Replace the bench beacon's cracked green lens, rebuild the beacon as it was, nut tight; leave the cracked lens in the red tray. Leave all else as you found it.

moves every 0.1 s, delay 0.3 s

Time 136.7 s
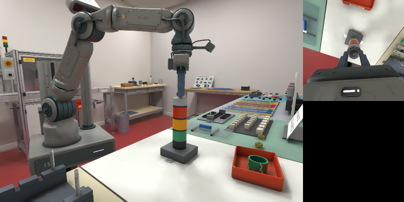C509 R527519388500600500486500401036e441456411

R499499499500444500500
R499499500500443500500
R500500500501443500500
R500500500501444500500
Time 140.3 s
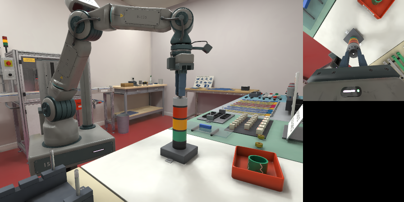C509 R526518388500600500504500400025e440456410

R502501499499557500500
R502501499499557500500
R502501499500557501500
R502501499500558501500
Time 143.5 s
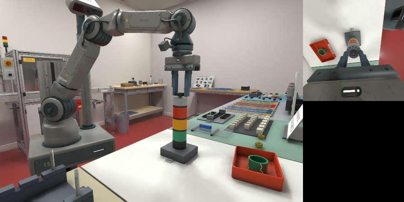C509 R526519388500600500420500561035e446456423

R499499500500444500500
R500500500500443500500
R500500501500443500500
R500500500501443500500
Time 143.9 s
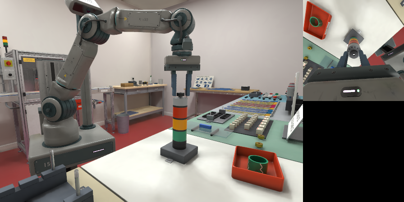C509 R526519388500600500401500484035e444455420

R500500500501443500500e498500495
R499499499500443500500
R500500500500443500500
R500500500500443500500
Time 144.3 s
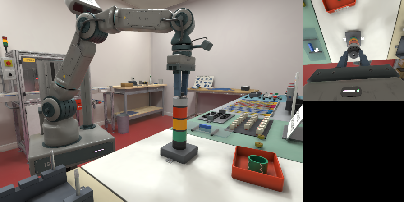C509 R526519388500600500443500418035e443455417

R500500500501443499500
R500500500501443499500
R499499500500444500500
R500500500500444500500
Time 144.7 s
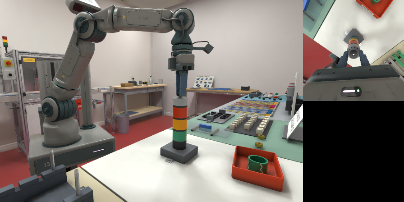C509 R526519388500600500521500402035e442455414

R500499501500443500500
R500500500500443500500
R499500500500443500500
R499500500500443500500
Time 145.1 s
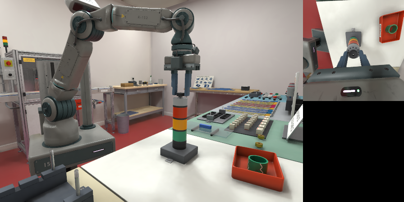C509 R526519388500600500585500447035e441456410

R500499500501443500500
R500499500501443500500
R500500499500443500500
R500500500500446499500
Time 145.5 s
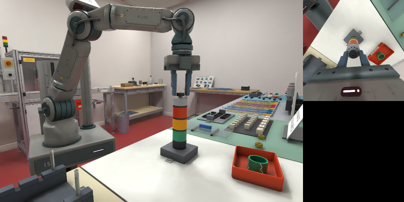C509 R526519388500600500597500525035e440456407

R500500500501459500500
R500500500500472500500
R500500500500480500500e498505486
R499500500500487500500e497507482
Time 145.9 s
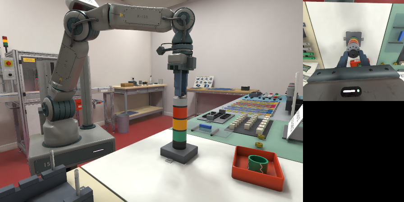C509 R526518388500600500549500587035e439457403

hold
R500500500
hold
R500500500500501500465
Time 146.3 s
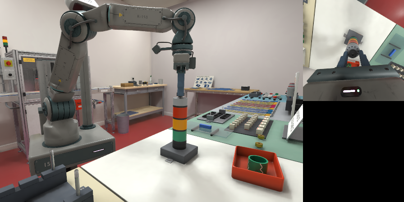C509 R526519388500600500519500598035e438459398

R500500499500509500500
R500500500500520500500
R500500501500535500500
R500500501500548500500
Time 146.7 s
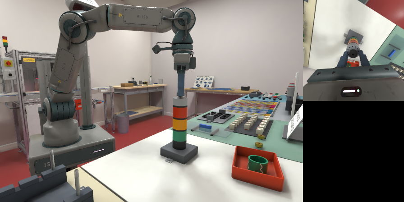C509 R526519388500600500519500598027e438459397

R500500501500555500500
R500500501499557500500
R500500501499557500500
R500500501500557500500
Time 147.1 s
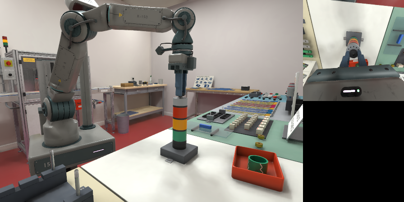C509 R526519388500600500560500580024e438458400

R500500501500557500500
R501500501500557500500
R501500501500557500500
R501500501500557500500
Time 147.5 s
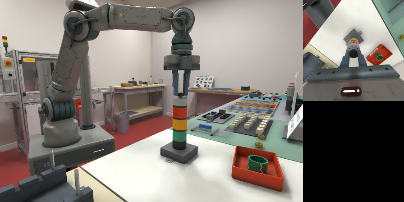C509 R526519388500600500599500511024e439457404

R501500501499557500500
R501500500499557500500
R501500500500557500500
R501500500500557500500
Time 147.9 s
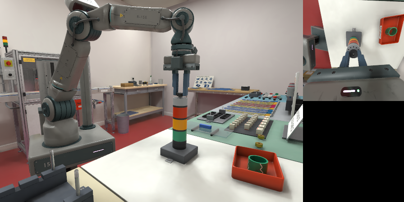C509 R526519388500600500577500436024e440456408

R501500500500557500500
R501501500500557500500
R501501500500557501500
R501501500499557501500
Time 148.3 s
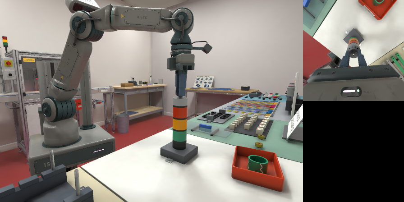C509 R526519388500600500506500400024e441456411

R501501500499557501500
R501501500499557500500
R501501499499557500500
R501501499500557501500
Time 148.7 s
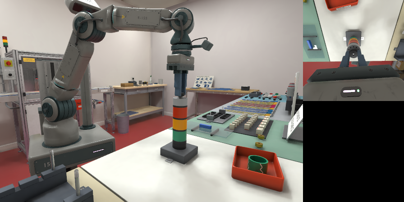C509 R526519388500600500432500427024e442455414

R501501499500558501500
R501501499500558501500
R501501499499557501500
R501501499499557501500
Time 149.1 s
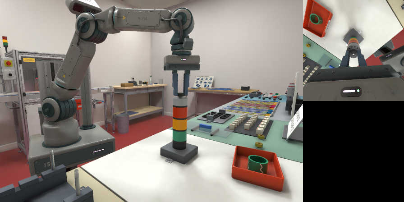C509 R526518388500600500400500499024e443455418

R501501499500557501500
R500501499500557501500
R500501499500557501500
R500502499500557501500
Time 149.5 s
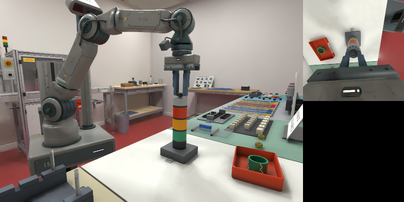C509 R526518388500600500430500572024e444456421

R500502499500546501500
R500502500500531501500
R500503499500521501500e509504515
R500502500500515501500e513507523
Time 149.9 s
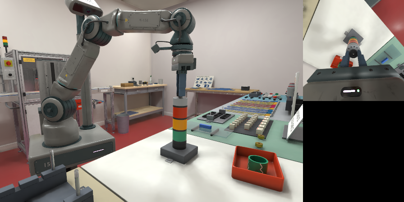C509 R526518388500600500504500600024e446456424

R500502500500508501500
R500502500500503500500
hold
hold
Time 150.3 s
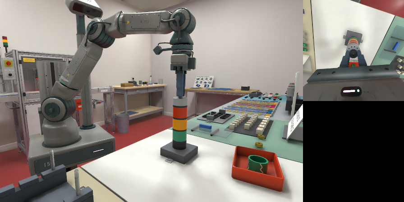C509 R526518388500600500539500592024e449457429

R500502500500487500511
R500502500500474500500
R500501499500459500500
R500500499500449499500
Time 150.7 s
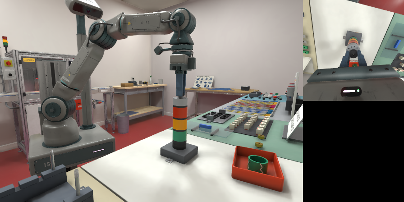C509 R526518388500600500542500591024e449458431

R500500500500444499500
R500500500500443499500
R499499500500443500500
R499499500501443500500
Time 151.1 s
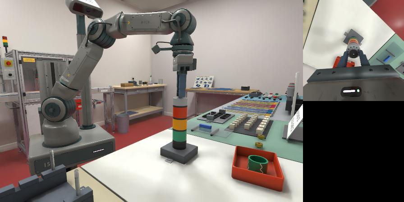C509 R526519388500600500491500600035e448457428

R500499500501443500500
R500500500500443499500
R500500500500443499500
R500499500500443500500
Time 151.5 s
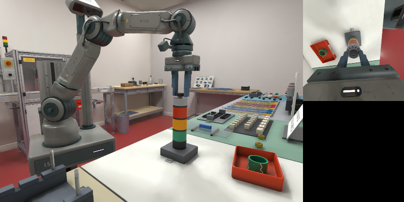C509 R526519388500600500422500562035e446456424

R500499500500443500500e499500495
R500500500501443500500
R499500501501443500500
R500500499500443500500
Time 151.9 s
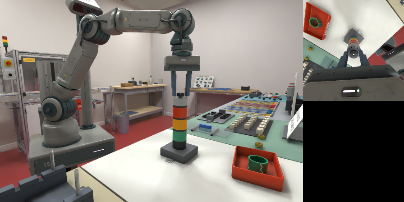C509 R526519388500600500401500486035e444456421

R500500500500443499500
R500500500500443499500
R499500500500444500500
R500500500500443500500
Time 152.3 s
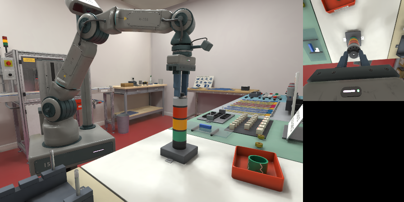C509 R526519388500600500442500419035e443456418

R500500500501443500500
R500500500501443500500
R500500500500443500500
R500499500500443500500
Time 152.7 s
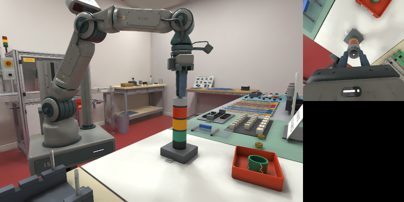C509 R526519388500600500519500402035e442455415

R499499500500443500500
R500500500500443499500
R500500500500443499500
R500500500500443500500
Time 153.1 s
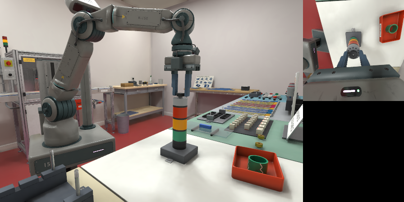C509 R526519388500600500584500446035e441456411

R500500500500444500500
R500500500501444500500e499501494
R499500500501443500500
R500500500500445500500
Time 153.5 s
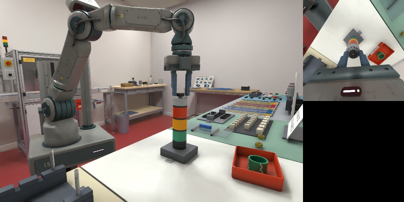C509 R526519388500600500597500524035e440456408

R500500500500458500500
R500500500500473500500
R499500500500481500500e497506482
R499499500500487500500e496507478
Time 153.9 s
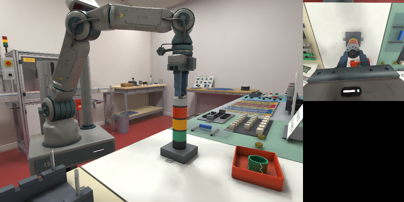C509 R526519388500600500551500586035e439457405

hold
hold
R500500501500500500500
hold
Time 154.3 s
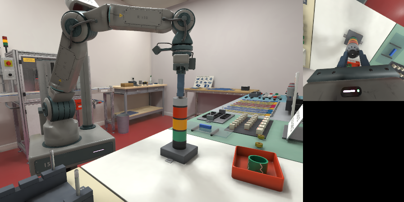C509 R526519388500600500521500598035e438459399

R500500499500501500465
R500500500500509500500
R500500500500520500500
R500500500500535500500
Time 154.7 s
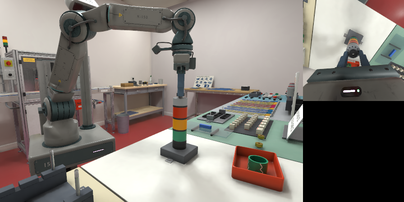C509 R526519388500600500520500598035e438459398

R500500501500548500500
R500500501500555500500
R500500501499557500500
R500500501499557500500
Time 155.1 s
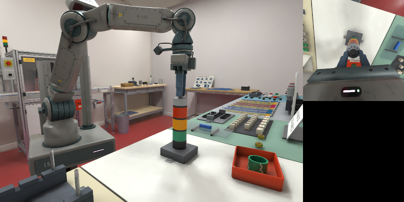C509 R526519388500600500546500589025e438458399

R500500501500557500500
R500500501500557500500
R501500501500557500500
R501500501500557500500
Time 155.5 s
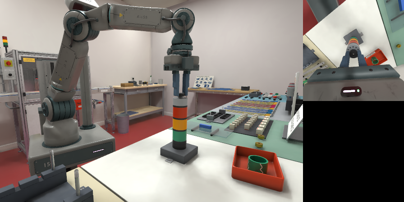C509 R526519388500600500595500530024e439457404

R501500501500557500500
R501501501500557501500
R501501501500557501500
R501501500500557501500
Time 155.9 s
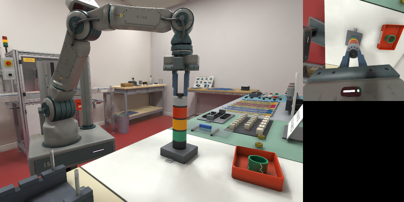C509 R526519388500600500587500451024e440456407

R502501500500557500500
R502501500499557500500
R502501500499557500500
R502501500500557500500
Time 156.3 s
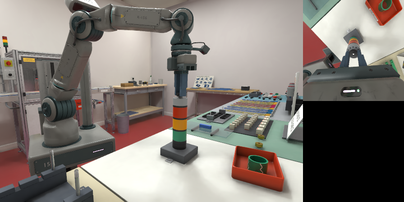C509 R526519388500600500525500403024e440455411

R502501500500557500500
R502501500500557501500
R502501499500557501500
R501501499499557501500
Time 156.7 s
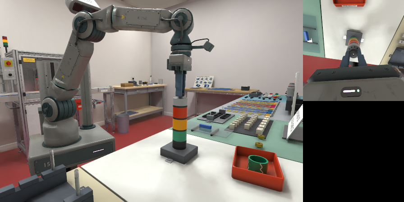C509 R526519388500600500447500415024e441455414

R501501499499557501500
R501501499499557501500
R501501499499557501500
R501501499500557501500
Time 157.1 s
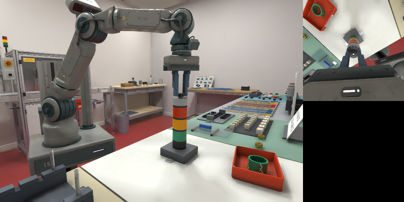C509 R526519388500600501402500480024e443455417

R501502499500557501500
R501502499500558501500
R500502499500557501500
R500502499500550501500
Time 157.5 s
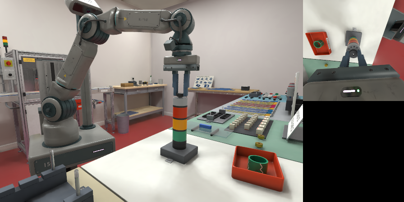C509 R526519388500600500418500557024e444455421

R500502499500539501500
R500502499500524501500
R500502499500510501500
hold
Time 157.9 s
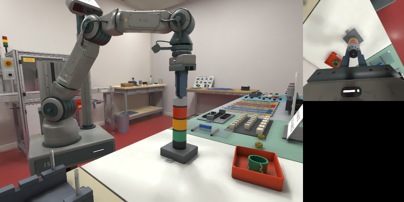C509 R526519388501600500482500598024e445456424

hold
R500502499500510501500
R500502499500521501500
R500502499500523501500
